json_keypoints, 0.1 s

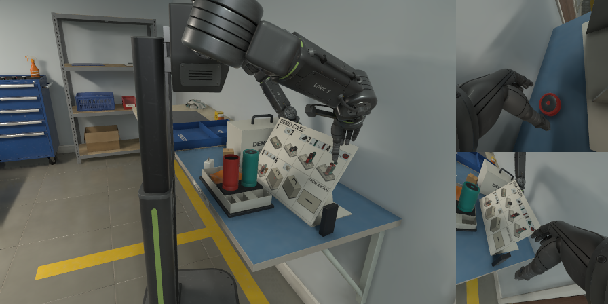R 387 -317 1122, 9 16 -98, 46 87 18, 72, tips 12 -3 105, 17 81 105, 3 81 105, -10 81 102, -23 82 89. L 533 241 888, -1 -10 -99, -87 48 -4, 78, tips 13 6 104, 17 -82 106, 3 -86 105, -11 -86 102, -23 -85 87. Base. Camera 46 -948 1357, 10 93 -36, 100 -9 3
{"right": {"points": [376.6, -336.1, 1239.9, 366.0, -356.7, 1113.6, 408.5, -277.2, 1130.3], "thumb": [12.2, -3.0, 104.7], "index": [17.5, 81.1, 105.3], "middle": [3.2, 81.4, 105.3], "ring": [-10.4, 81.4, 102.2], "little": [-23.3, 81.7, 89.0]}, "left": {"points": [534.6, 253.2, 1007.8, 490.7, 264.6, 886.4, 576.1, 217.3, 890.4], "thumb": [12.7, 6.4, 104.5], "index": [17.4, -82.1, 106.3], "middle": [3.4, -85.7, 105.2], "ring": [-10.5, -86.3, 102.3], "little": [-23.4, -85.0, 87.4]}, "base": [0.0, 0.0, 0.000]}

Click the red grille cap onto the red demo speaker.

{"right": {"points": [377.0, -337.3, 1239.5, 366.3, -357.5, 1113.1, 408.8, -278.2, 1130.0], "thumb": [12.3, -3.4, 104.3], "index": [17.4, 80.9, 105.3], "middle": [3.4, 81.6, 105.4], "ring": [-10.4, 81.5, 102.2], "little": [-23.1, 81.5, 89.2]}, "left": {"points": [541.9, 229.8, 968.6, 497.4, 249.7, 848.5, 586.6, 208.9, 848.7], "thumb": [12.7, 6.7, 104.4], "index": [17.5, -85.7, 105.0], "little": [-23.4, -85.1, 87.6]}, "base": [0.1, -0.1, 0.000]}
